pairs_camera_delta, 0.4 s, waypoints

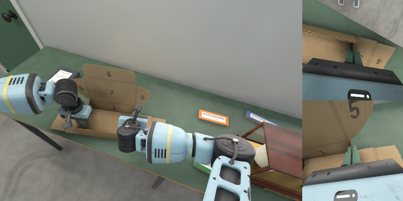R -69 59 674, 4 -32 95, 99 13 0, 2. L -309 110 647, -9 67 74, -99 -14 1, 2. Base. Camera 1500, 6 -59 -80

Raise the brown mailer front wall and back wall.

R: position x=-2 y=+2 z=+1 rotation rx=+0.9 ry=+0.1 rz=-0.5 grip=-2 | L: position x=+1 y=+0 z=-1 rotation rx=-0.6 ry=+0.4 rz=-1.0 grip=+19
